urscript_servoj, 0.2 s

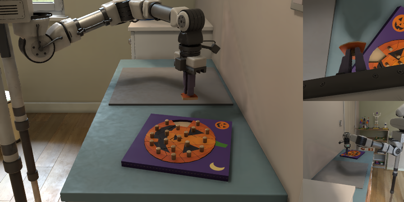R joints -16 108 93 92 72 87 -88, 706 -277 866, 0 1 -100, 23 -97 -1, 10. Torso joints 507. Base. Camera 342 -1174 1229, 24 89 -38, 96 -26 -1
servoj([-0.2777, 1.8866, 1.6175, 1.6015, 1.2630, 1.5232, -1.5390])
rq_move(233)
set_torso([0.507])
set_base([0.000, 0.000, 0.0000])

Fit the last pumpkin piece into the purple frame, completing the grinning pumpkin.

servoj([-0.2111, 1.9150, 1.6552, 1.5975, 1.2316, 1.4909, -1.9278])
rq_move(255)
set_base([0.000, 0.000, -0.0001])
